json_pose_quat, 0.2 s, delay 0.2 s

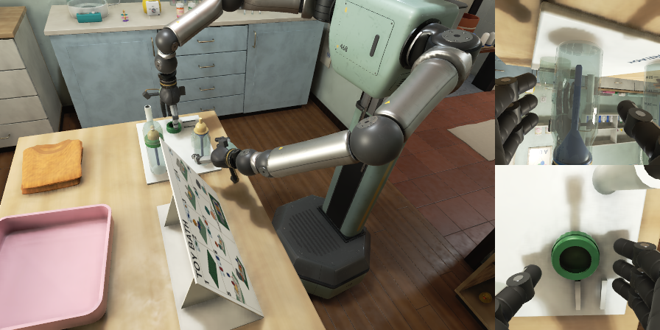R 631 -369 860, 0 -1 -100, -6 -100 1, 73, tips 0 -47 145, 23 44 147, 0 44 147, -23 44 147. L 584 -101 884, 20 -88 -44, 98 22 0, 81, tips 0 50 145, 23 -49 147, 0 -49 147, -23 -49 147. Base. Camera 867 671 1569, -37 -64 -67, -89 45 6
{"right": {"position": [0.631, -0.369, 0.860], "rotation": [0.003, 1.000, -0.028, -0.001], "gripper": 0.073, "thumb": [0.000, -0.047, 0.145], "index": [0.023, 0.044, 0.147], "middle": [0.000, 0.044, 0.147], "ring": [-0.023, 0.044, 0.147]}, "left": {"position": [0.584, -0.101, 0.884], "rotation": [0.413, 0.528, 0.664, -0.332], "gripper": 0.081, "thumb": [0.000, 0.050, 0.145], "index": [0.023, -0.049, 0.147], "middle": [0.000, -0.049, 0.147], "ring": [-0.023, -0.049, 0.147]}, "base": [0.000, 0.000, 0.000]}

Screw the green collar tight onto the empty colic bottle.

{"right": {"position": [0.631, -0.369, 0.830], "rotation": [0.003, 1.000, -0.028, 0.001], "gripper": 0.045, "thumb": [0.000, -0.032, 0.145], "index": [0.023, 0.029, 0.147], "middle": [0.000, 0.029, 0.147], "ring": [-0.023, 0.028, 0.147]}, "left": {"position": [0.591, -0.131, 0.869], "rotation": [0.414, 0.528, 0.664, -0.331], "gripper": 0.055, "thumb": [0.000, 0.038, 0.145], "index": [0.023, -0.034, 0.147], "middle": [0.000, -0.034, 0.147], "ring": [-0.023, -0.034, 0.147]}}
